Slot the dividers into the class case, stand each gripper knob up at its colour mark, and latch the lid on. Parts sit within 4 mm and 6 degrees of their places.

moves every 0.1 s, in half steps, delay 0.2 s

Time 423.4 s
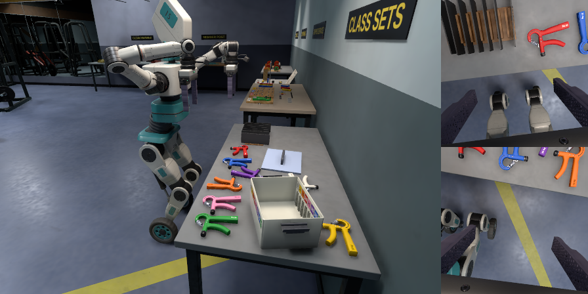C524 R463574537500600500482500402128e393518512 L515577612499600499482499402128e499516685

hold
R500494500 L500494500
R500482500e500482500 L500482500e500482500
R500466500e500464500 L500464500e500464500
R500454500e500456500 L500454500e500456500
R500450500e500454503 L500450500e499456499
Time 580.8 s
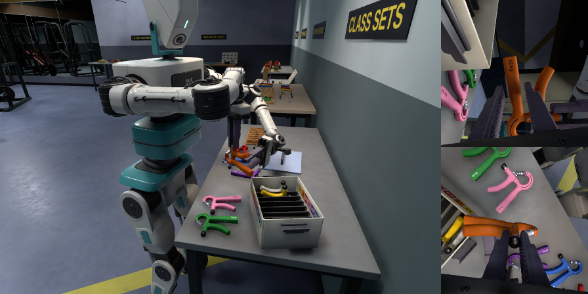C524 R511597467500600500441500581017e494533394 L523612462437503422506400492034e539565569

R540500472500554500500 L519520579510502470500
R556500463500574500500 L507528596515506455500
R567500454499586499500 L501538613519510442500
R571500453499592499500 L501542624524514435500
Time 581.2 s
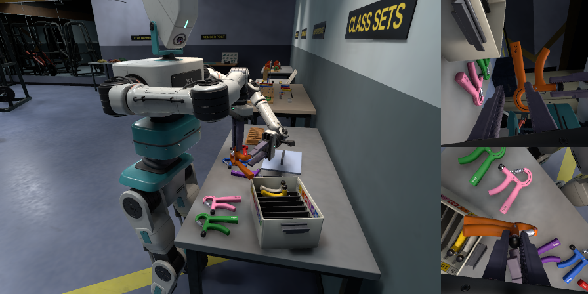C524 R518597463499600500468499595017e493533391 L529615478438518423489402486034e535556581

R573500452499594499500 L502542629524518435500
R571500450499596499500 L504542630525524437500
R571500450499596499500 L502542632528528440500
R571500453499594499500 L504540633531530442500
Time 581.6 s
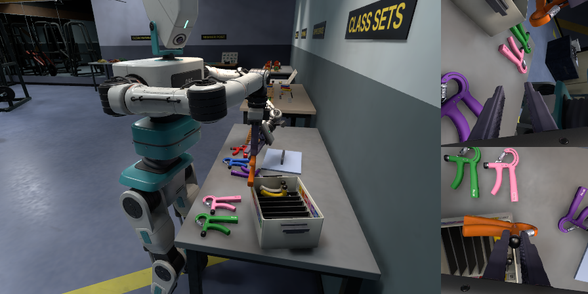C524 R533597452499600500538500592017e492533390 L530624506449558436442422475034e520544599

R571500453499594499500 L507538633533532445500
R567500454499590499500 L507536636536536448500
R560500458499580499500 L508534637539538451500e420488533
R547500468499562499500 L508530629539536457500e425490526
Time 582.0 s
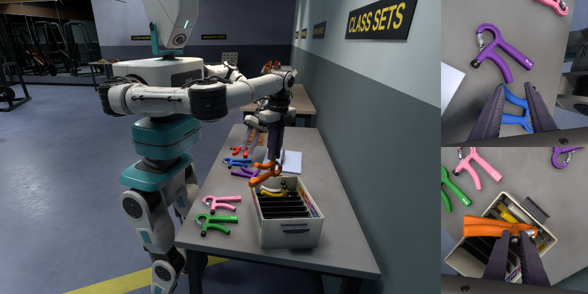C524 R547597442499600500586501551017e493533391 L531632532467585459413456477034e506540608

R527498482499536499500 L507526616536534462500e436488517
R513498493499516499500 L504518588530526474500e459488509
L502510551519516485500
L503506523509508494500
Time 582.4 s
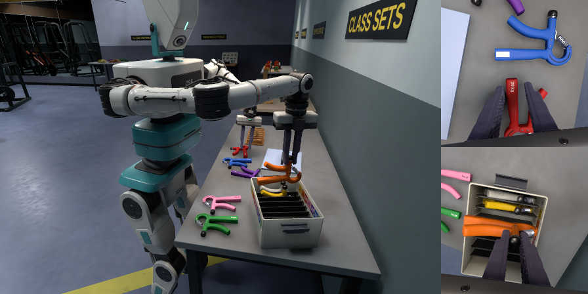C524 R558597435500600500600500505017e494533395 L532639562495600493400495498034e487537614

L501502507504502499500
L501500501
hold
hold
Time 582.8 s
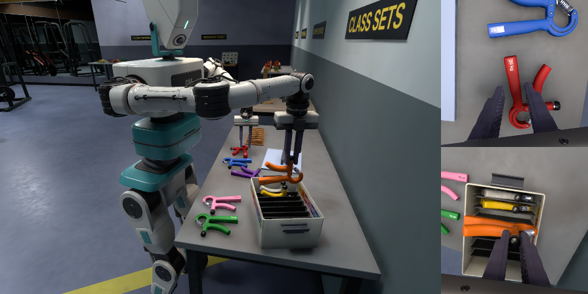C524 R558598435500600500600500504017e494533395 L533640567500600500400500504034e487536614

hold
R500502500 L500504500
R500508500501500499500 L500510500500498500500
R500520500 L500524500
R499532499 L500536500
